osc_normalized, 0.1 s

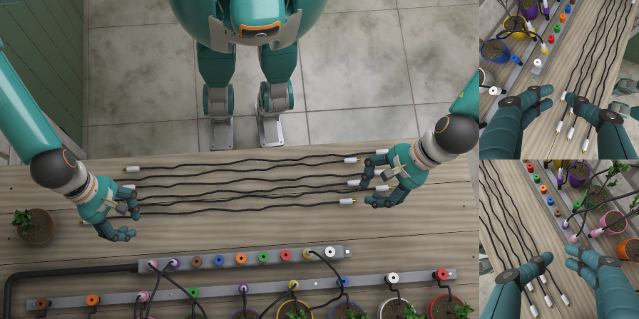R 533 -286 173, 29 37 -88, 88 -46 10, 16, tips 0 -17 145, 12 16 146, -12 16 146. L 502 211 169, 21 -46 -86, -93 -37 -3, 17, tips 0 17 145, 12 -16 147, -12 -17 146. Base. Camera 707 -79 1221, -27 2 -96, 8 100 0

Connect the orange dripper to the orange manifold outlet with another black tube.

[-0.051, -0.161, -0.023, -0.107, 0.038, 0.100, 0.74, 0.000, 0.000, 0.000, 0.000, 0.000, 0.000, 0.000, 0.000, 0.000, -0.013, 0.030, -0.088, 0.151, 0.037, -0.092, 0.74, 0.000, 0.000, 0.000, 0.000, 0.000, 0.000, 0.000, 0.000, 0.000, 0.000, 0.000, 0.000]
